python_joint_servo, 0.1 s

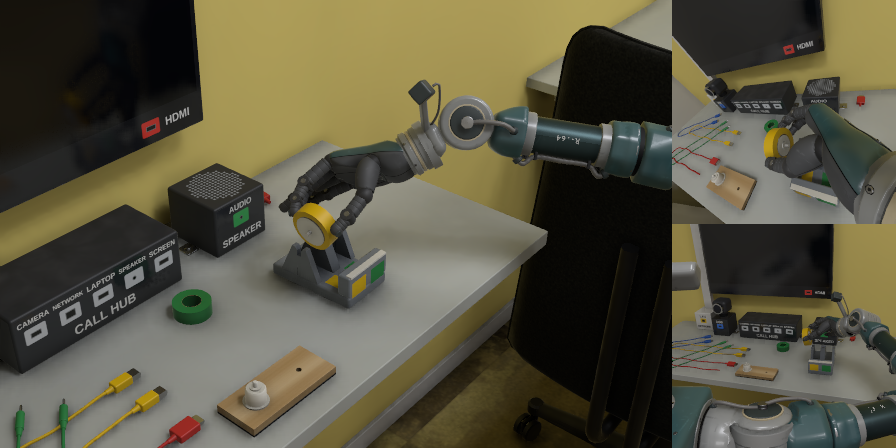R joints 74 70 -69 91 -67 39 -144, 625 -236 127, 10 82 -57, 99 -14 -2, 51, tips 22 17 126, 26 82 126, 3 84 126, -15 128 113, -35 118 91. Torso joints 587. Base. Camera 123 648 773, 40 -74 -54, -88 -48 0
arm.servo_j([1.298, 1.216, -1.209, 1.595, -1.175, 0.674, -2.508])
arm.gripper.move(0.051)
arm.move_thumb(0.022, 0.017, 0.126)
arm.move_index(0.026, 0.082, 0.126)
arm.move_middle(0.003, 0.084, 0.126)
arm.move_ring(-0.015, 0.128, 0.113)
arm.move_little(-0.035, 0.118, 0.091)
torso.move(0.587)
base.move(0.000, 0.000, 0.000)

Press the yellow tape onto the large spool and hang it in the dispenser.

arm.servo_j([1.185, 1.218, -1.128, 1.518, -0.950, 0.638, -2.686])
arm.gripper.move(0.036)
arm.move_thumb(0.023, 0.049, 0.118)
arm.move_index(0.024, 0.069, 0.124)
arm.move_middle(0.004, 0.070, 0.124)
arm.move_ring(-0.015, 0.127, 0.113)
